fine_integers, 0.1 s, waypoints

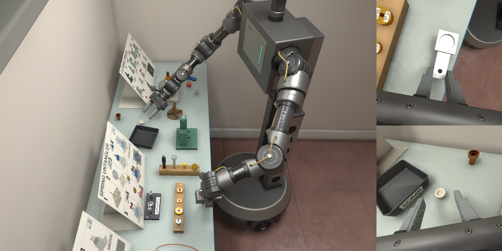R 622 -203 56, 77 29 -57, 35 -94 0, 55. L 469 424 41, -6 -32 -94, -99 17 0, 24. Base. Camera 787 1246 1404, -19 -68 -71, -96 26 1
62172,-20350,5562,-26068,-4768,-13559,5502,46865,42352,4124,18538,-21904,3095,2354,0,0,0

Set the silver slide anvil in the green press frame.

62077,-20371,5661,-25950,-4896,-13528,5501,42067,36227,6331,20290,-20615,3125,6,-3,0,-13
